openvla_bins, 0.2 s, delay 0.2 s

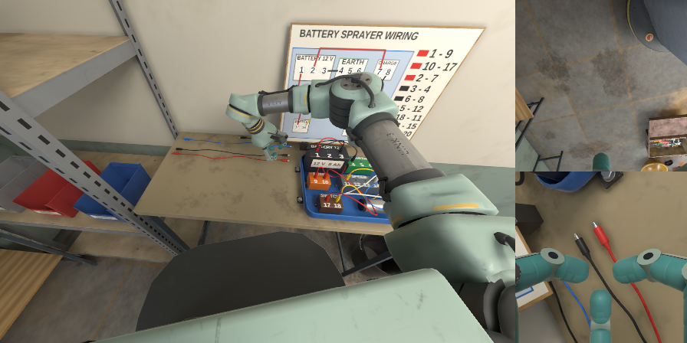R 74 -80 667, 50 43 75, -81 53 25, 22, tips 0 -19 133, 16 9 133, -17 9 133. L -410 93 188, 0 64 77, 99 -13 11, 142, tips 0 82 147, 71 -41 147, -71 -41 147. Base. Head -10 50. Camera 530, 0 -64 -77

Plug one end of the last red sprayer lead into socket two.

128 128 128 128 128 128 40 128 128 128 128 128 128 128 128 128 128 128 128 128 128 128 255 128 128 128 128 128 128 128 128 128 128 128 128 128 128
